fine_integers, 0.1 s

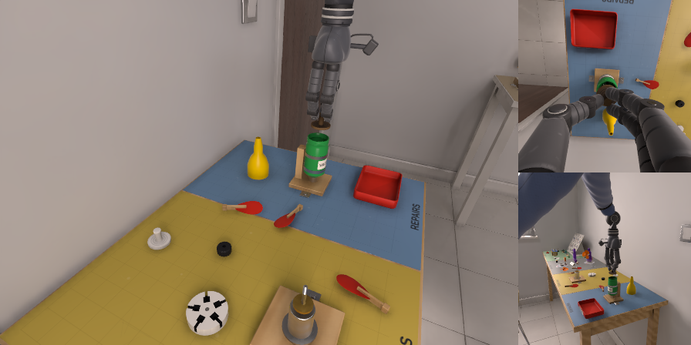R 663 -244 201, 1 0 -100, 4 100 0, 2, tips 0 -13 177, 15 11 178, -15 14 178. Base. Camera 535 401 436, 34 -77 -54, -91 -41 1
66269,-24405,20059,610,31296,-70,231,0,-1261,17663,1517,1056,17810,-1517,1383,17782,0,0,0

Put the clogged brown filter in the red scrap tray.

63684,-25180,22224,607,31293,-63,0,0,-1054,17585,1517,965,17748,-1517,1238,17761,6,-1,-2
